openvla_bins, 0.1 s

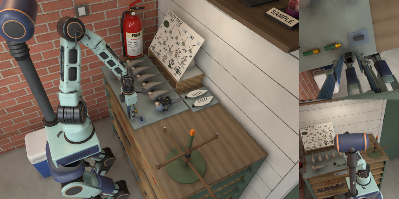R -109 82 1382, 0 70 72, 43 65 -63, 40. Base. Camera 1092, 0 -70 -72

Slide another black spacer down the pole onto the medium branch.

128 128 128 128 128 128 0 128 128 128
